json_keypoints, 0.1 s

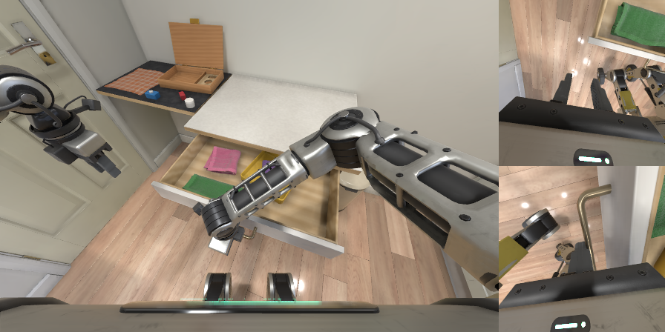R 261 57 29, 9 -3 -100, 94 -33 10, 0. L 370 365 230, 0 0 -100, -34 -94 0, 36. Base. Head 0 52. Camera 114 1 572, 62 0 -79, 0 -100 0
{"right": {"points": [250.1, 60.4, 148.7, 251.8, 60.2, 28.3, 270.6, 53.6, 30.3]}, "left": {"points": [369.6, 364.3, 350.3, 360.3, 338.3, 230.2, 379.1, 390.9, 230.4]}, "base": [0.0, 0.0, 0.000], "head": [0.001, 0.907]}

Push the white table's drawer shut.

{"right": {"points": [299.1, 43.1, 147.7, 312.3, 38.7, 28.1, 331.0, 32.0, 32.1]}, "left": {"points": [370.8, 363.7, 349.8, 361.3, 337.7, 229.7, 380.2, 390.3, 229.9]}, "base": [0.3, -0.1, 0.000], "head": [-0.001, 0.906]}
